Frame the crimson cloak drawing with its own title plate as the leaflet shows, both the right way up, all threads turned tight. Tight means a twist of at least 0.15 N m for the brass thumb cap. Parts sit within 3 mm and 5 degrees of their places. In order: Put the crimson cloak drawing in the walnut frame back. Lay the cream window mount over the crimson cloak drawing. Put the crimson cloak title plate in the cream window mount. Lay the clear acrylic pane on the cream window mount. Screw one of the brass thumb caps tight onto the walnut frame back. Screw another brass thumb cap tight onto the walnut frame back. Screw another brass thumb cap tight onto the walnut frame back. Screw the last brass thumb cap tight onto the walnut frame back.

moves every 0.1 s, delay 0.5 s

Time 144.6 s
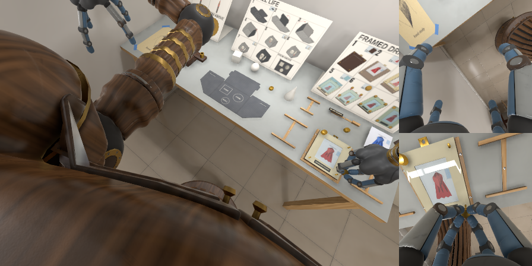C565 R646666286500600500490500400017t500483678i518500678m500520679r482500679e667563189 L409605411500600500589500455195t500610679i610500679m500390679r390500679e496577374

R500503500500500499500
R500508500
R499510500
R499511500
R499509500
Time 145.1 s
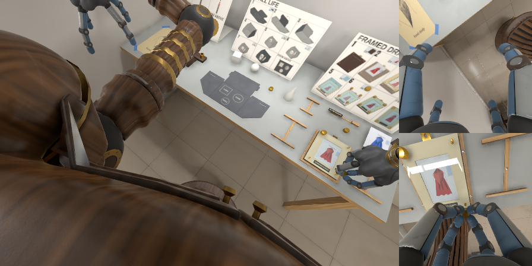C565 R646666286499600500492500400017t500483678i518500678m499520679r482500678e667563189 L409606411500600500589500455195t500610679i610500679m500390679r390500679e496578374

R499507499
R499505499
R499504499
R499503500i487500493m498481489
R499505500
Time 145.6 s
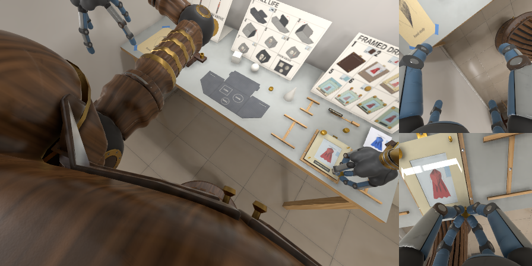C565 R646672286500600500492500400017t500483678i518500678m499520679r482500678e667567190 L409606411500600500589500455195t500610679i610500679m500390679r390500679e496578374

hold
R499504499500499500500
hold
hold
R499500499
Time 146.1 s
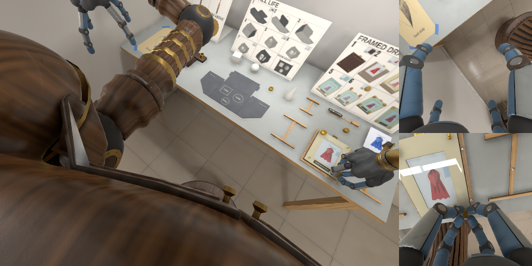C565 R647674287500600500492500400017t500483678i518500677m499520679r481500678e667568190 L409606411500600500589500455195t500610679i610500679m500390679r390500679e496578374

R499497499
R500497500
R500498500
R500500500
R499503500
